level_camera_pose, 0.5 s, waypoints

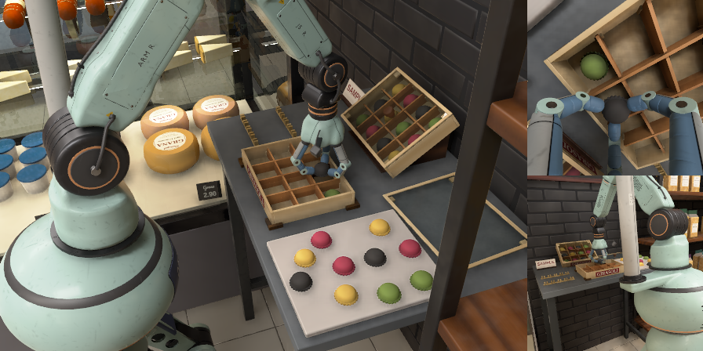R 86 707 916, 0 100 -1, -72 1 69, 34, tips 0 -25 132, 23 12 132, -21 11 133. Base. Camera 732, -4 61 79, 100 7 0
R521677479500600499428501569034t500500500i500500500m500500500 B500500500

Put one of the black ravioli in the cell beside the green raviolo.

R522678479500600500428500569033t500498500i501500500m499500500
